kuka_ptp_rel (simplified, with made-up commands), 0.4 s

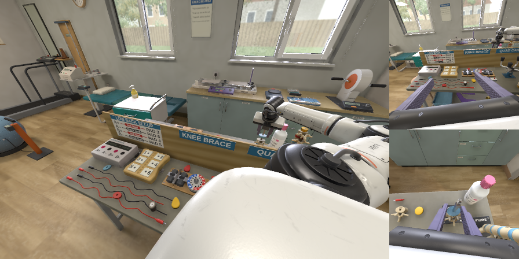R joints 99 130 -101 95 -123 70 62, 102 -805 156, -1 -50 -86, -100 1 0, 41. L joints 18 28 0 132 -95 81 -19, 403 69 322, 30 -89 -35, -94 -34 6, 128. Torso joints 390. Base. Head -58 34. Camera 116 -75 598, 44 -70 -56, -85 -53 0

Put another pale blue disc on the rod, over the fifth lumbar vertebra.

R: PTP_REL {A1 0.52, A2 -0.41, A3 -4.11, A4 -0.99, A5 -1.13, A6 -3.37, A7 1.69}
R: GRIP(33.9)
L: PTP_REL {A1 0.04, A2 -0.01, A3 -0.05, A4 0.04, A5 -0.05, A6 0.00, A7 0.06}
